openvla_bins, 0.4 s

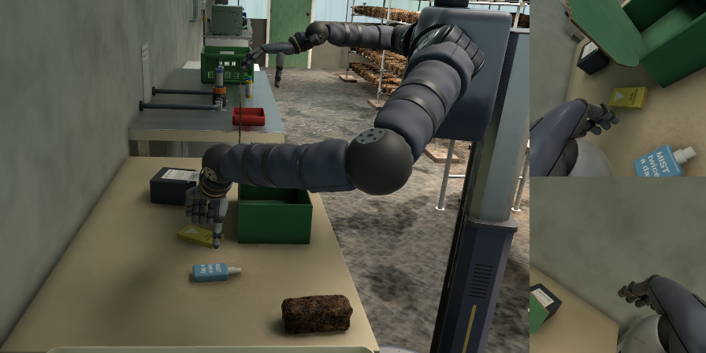R -12 -320 1524, -44 87 23, -89 -39 -24, 96, tips 15 -12 123, 21 106 124, 4 106 125, -13 107 122, -28 104 102. L -117 116 1043, -11 93 36, 29 38 -88, 90, tips 15 5 124, 21 -99 125, 4 -100 125, -12 -99 122, -28 -100 105. Base. Camera 1406, 4 -93 -36

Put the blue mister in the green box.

128 128 128 128 128 128 255 128 128 128 128 128 128 128 128 128 128 128 128 128 128 128 135 151 135 121 138 160 217 128 122 128 128 134 128 128 136 128 128 131 128 128 132 130 128 128 128
